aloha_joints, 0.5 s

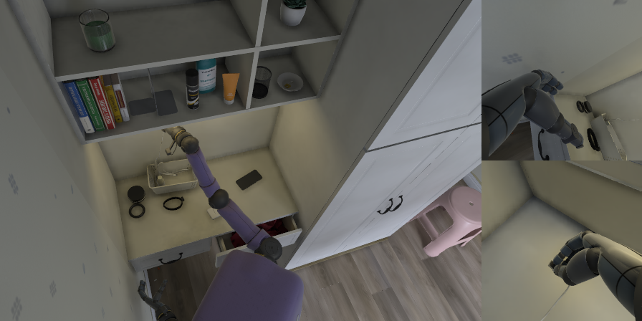R joints 112 15 -1 49 -5 -57 1, 762 -440 546, 76 -27 -59, 56 -19 81, 0, tips 17 36 104, 26 50 106, 7 50 106. L joints 19 1 -19 144 10 -73 99, 488 70 165, 43 -90 -6, -85 -43 30, 83, tips 17 11 104, 26 -92 107, 7 -92 107. Torso joints 215. Camera 118 291 1688, 18 -53 -83, -89 -44 9
[0.323, 0.018, -0.330, 2.518, 0.179, -1.271, 1.735, 1.00, 0.017, 0.011, 0.104, 0.026, -0.092, 0.107, 0.007, -0.092, 0.107, 1.959, 0.267, -0.016, 0.848, -0.080, -0.997, 0.009, 0.00, 0.017, 0.036, 0.104, 0.026, 0.050, 0.106, 0.007, 0.050, 0.106, 0.215]

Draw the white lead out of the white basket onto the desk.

[0.323, 0.018, -0.330, 2.518, 0.179, -1.271, 1.735, 1.00, 0.017, 0.011, 0.104, 0.026, -0.092, 0.107, 0.007, -0.092, 0.107, 1.830, 0.315, -0.001, 1.371, -0.121, -1.343, 0.007, 0.00, 0.019, 0.053, 0.095, 0.026, 0.037, 0.099, 0.007, 0.044, 0.103, 0.215]
